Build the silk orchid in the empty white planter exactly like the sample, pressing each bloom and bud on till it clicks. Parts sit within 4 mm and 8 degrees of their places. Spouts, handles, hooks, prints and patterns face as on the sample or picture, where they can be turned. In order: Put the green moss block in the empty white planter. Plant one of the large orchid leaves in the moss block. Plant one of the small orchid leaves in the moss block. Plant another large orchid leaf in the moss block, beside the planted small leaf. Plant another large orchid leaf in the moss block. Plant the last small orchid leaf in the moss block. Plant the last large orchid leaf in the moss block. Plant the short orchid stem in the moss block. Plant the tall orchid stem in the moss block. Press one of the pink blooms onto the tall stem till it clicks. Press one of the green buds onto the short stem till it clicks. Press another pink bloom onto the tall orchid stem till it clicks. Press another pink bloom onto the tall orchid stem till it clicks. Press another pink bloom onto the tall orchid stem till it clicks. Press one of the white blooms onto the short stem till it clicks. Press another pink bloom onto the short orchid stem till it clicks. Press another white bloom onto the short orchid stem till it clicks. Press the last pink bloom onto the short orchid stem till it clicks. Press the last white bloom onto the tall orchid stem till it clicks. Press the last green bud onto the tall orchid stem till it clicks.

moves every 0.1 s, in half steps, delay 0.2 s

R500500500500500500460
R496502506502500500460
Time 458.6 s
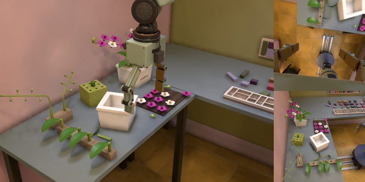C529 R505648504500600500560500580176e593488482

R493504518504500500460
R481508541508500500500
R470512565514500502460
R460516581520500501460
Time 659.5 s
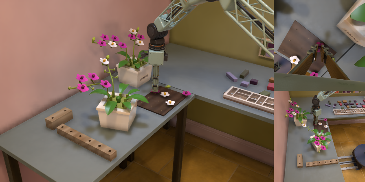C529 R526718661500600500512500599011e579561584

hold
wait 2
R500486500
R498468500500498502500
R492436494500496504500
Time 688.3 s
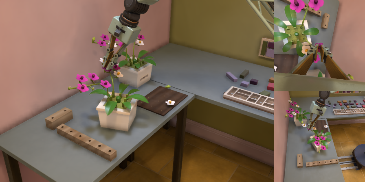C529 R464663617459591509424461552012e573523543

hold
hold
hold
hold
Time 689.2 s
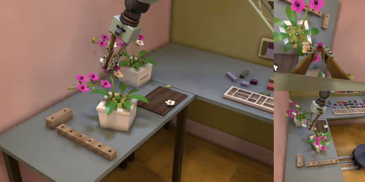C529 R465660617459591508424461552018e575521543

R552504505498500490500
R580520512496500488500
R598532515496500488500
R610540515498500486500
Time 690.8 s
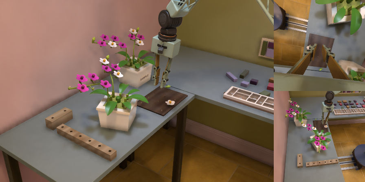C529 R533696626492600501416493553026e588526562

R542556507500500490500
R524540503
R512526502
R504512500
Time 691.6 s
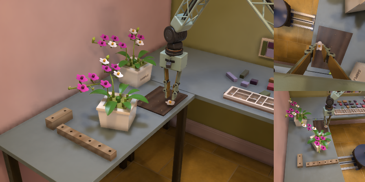C529 R545711628500600500416500554026e587534569

hold
hold
R500498500
hold
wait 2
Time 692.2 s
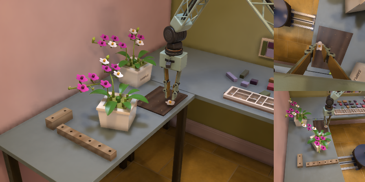C529 R545711628500600500416500554026e587534568

R500510502
R500518502
R500528502
R500530502502500500500
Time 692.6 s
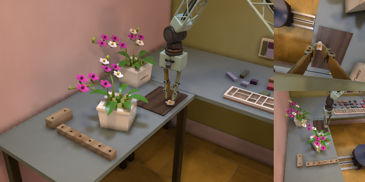C529 R545713628500600500416500554026e587535569

R500526502
R500516500
R500506500
hold
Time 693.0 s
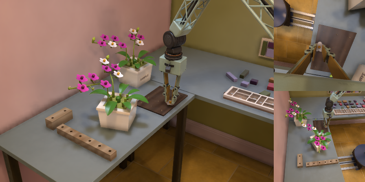C529 R545718628500600500416500554026e585538571

hold
R500498500500500500490
R500498500500500500490
R500500500500500500490
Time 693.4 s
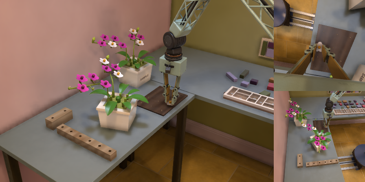C529 R545718628500600500416500554026e585538571

R500500500500500500484
hold
hold
hold
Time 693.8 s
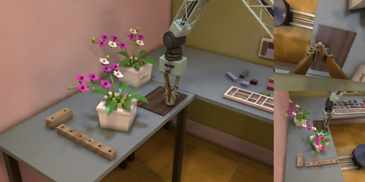C529 R544718628500600500416500554011e585538571

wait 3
R500486500
R500468498
R490440488500502504500
R477422479502506508500
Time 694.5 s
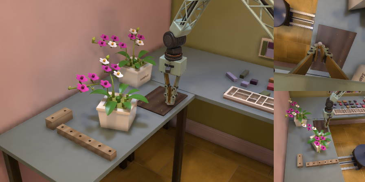C529 R544716628500600501416500554011e586536570

R461412463502508510500
R447416451502510510500
R438426442500508510500
R434430438500508510500
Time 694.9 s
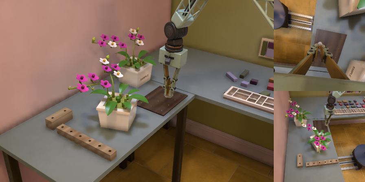C529 R539700623494600503418493557011e589523559

R432432436498508512500
R430432438498508512500
R432434438498506510500
R432436436498506510500
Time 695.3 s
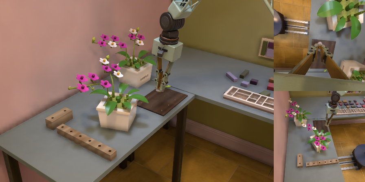C529 R525686610487599506423487562011e588513545

R428436436500506510500
R428436436500506510500
R426438436498506510500
R424442438498506510500
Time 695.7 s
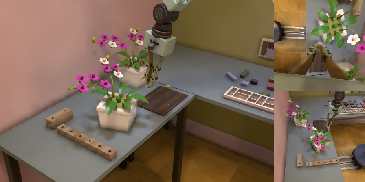C529 R511672597482598508427481566011e588506532

R422444438498506512500
R420448436500506512500
R418450436500506512500
R414456436498506512500
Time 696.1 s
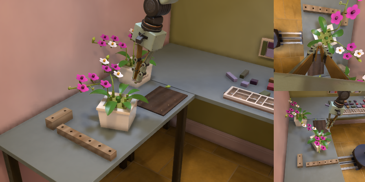C529 R496661584476597509432477569011e587501521

R410464439498506514500
R408468441498508514500
R408476445500508516500
R413486450500506514500
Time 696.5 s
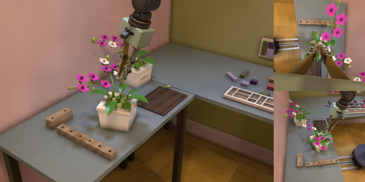C529 R478652571470595511437472572011e583500512

R425502462498504512500
R441512474498504510500
R462518487
R480514495500500506500
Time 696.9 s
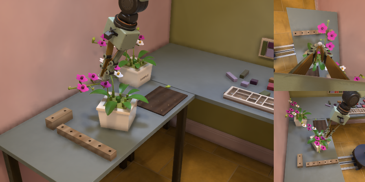C529 R462650562464592513443467575011e576503508

R494510500
hold
hold
hold
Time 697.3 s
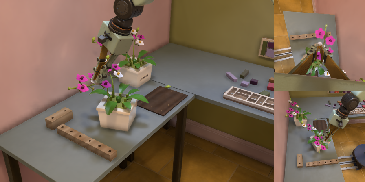C529 R457652561461591513444465576011e575504508

R496508500500502498500
R492516500
R490522500
R492520502
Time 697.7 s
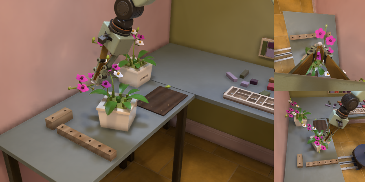C529 R457653561461591513445466576011e573505508

R490520500500502498500
R486524498502502494500
R484528498504500492500
R484532498504500492500
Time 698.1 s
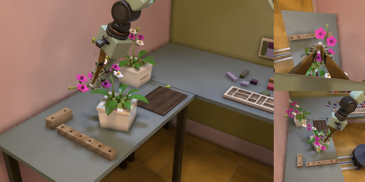C529 R455657561463592513445467577011e570508509

R486538500502500492500
R488542500502500494500
R492542500
hold
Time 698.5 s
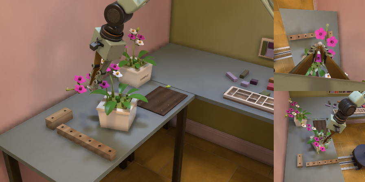C529 R452658560467593516444467576011e566510508

R504532504496498498500
R510520506494498502500
R516508506494498504500
R520498505494500506500
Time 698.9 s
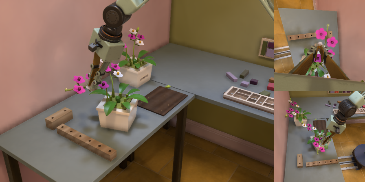C529 R452658560466593516444466576011e567509508

R516492504
R510490502496502500500
R504492498
hold
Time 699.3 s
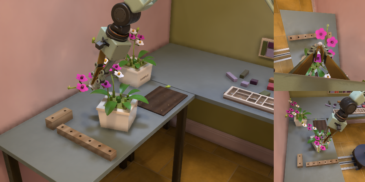C529 R456657561461591513445465576011e571506509

hold
hold
R500502500
R498504500
R498508500
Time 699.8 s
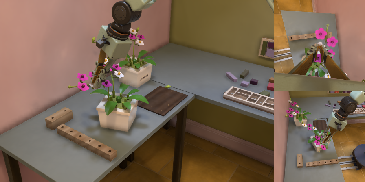C529 R456656561461591513445466576011e571506509

R498508500500500500510
R500504500500500500507
hold
hold
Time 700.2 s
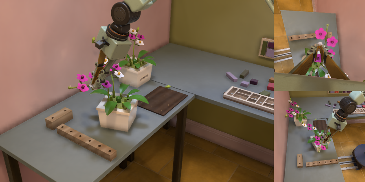C529 R455658561462591513445466576017e571507509

hold
hold
R504488498
R510476496500500500506
R514468496
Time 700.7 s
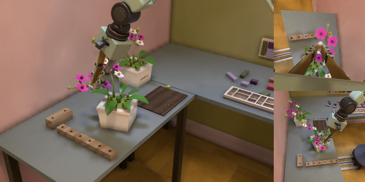C529 R456658561462592513445466577018e571507509

R514472500498500500500
R520486511496500500500
R531498529494500502500
R550512553492500504500
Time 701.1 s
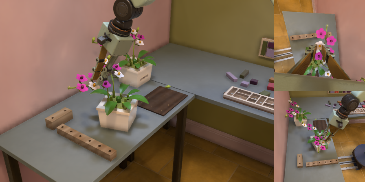C529 R458652561462591513445466577024e575503508

R564518572490500504500
R572524582490500504500
R572526584492500502500
R572528582494502502500
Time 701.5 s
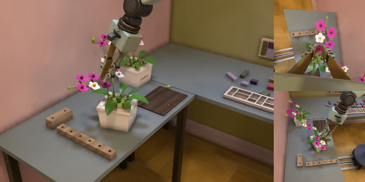C529 R469654572459591508446469579024e581503518

R574528582494502502500
R574530582494502502500
R572530584494500500500
R570530584494500500500
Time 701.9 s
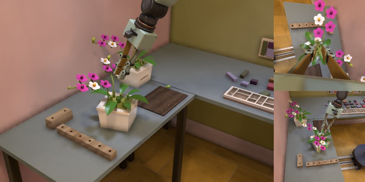C529 R484660589457590503448472580024e588505530

R570530584496502500500
R572532584496502502500
R572532584496502502500
R572532584494502502500
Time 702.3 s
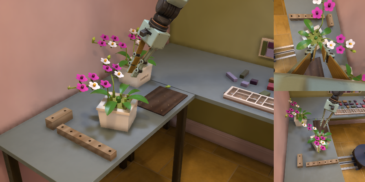C529 R498666606456590500448475582024e594510544

R568534582494500502500
R568536584494500502500
R568538584494502500500
R566536584494502502500
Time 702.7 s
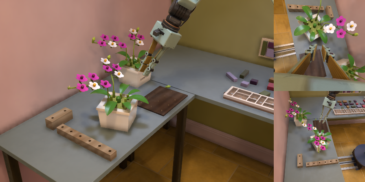C529 R513673623454589495449478583024e600517559

R566538584494502502500
R566542586494502502500
R562544584494502502500
R560546584494502504500
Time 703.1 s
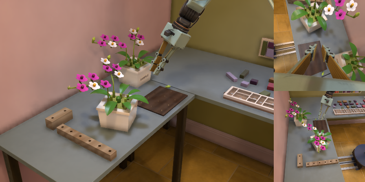C529 R527680641452587491450482584024e607527574

R560550584492502504500
R556552582490502504500
R554556582490504504500
R550562581488504506500
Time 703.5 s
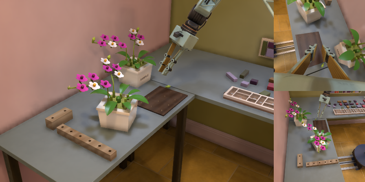C529 R539690658450586485450486586024e615542590

R546566579488504508500
R540572573486504508500
R532568563486504508500
R519564549488502506500
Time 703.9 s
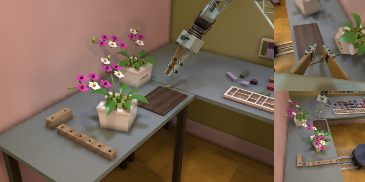C529 R550703674447582477452493587024e622565606

R507556534490502506500
R496540516494502504500
R492524506
R492510500
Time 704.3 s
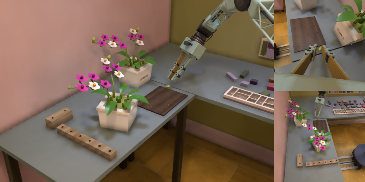C529 R553715683444577469452500588024e624585615

hold
hold
R500498500500502500500
hold
